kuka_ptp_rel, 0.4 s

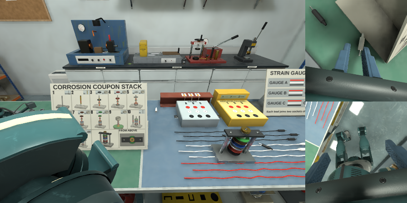R joints 133 30 -82 93 -48 114 -105, 335 -111 449, 0 0 -100, 0 -100 0, 110. L joints 105 142 -105 75 -66 73 -80, 48 696 44, 56 -7 -83, -12 -99 1, 24. Torso joints 394. Base. Head 44 34. Camera 93 61 501, 60 57 -56, 69 -72 0

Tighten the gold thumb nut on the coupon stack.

R: PTP_REL {A1 0.00, A2 0.05, A3 0.01, A4 0.05, A5 0.01, A6 -0.01, A7 0.01}
L: PTP_REL {A1 0.69, A2 0.28, A3 -3.24, A4 3.99, A5 -1.63, A6 -3.77, A7 3.01}
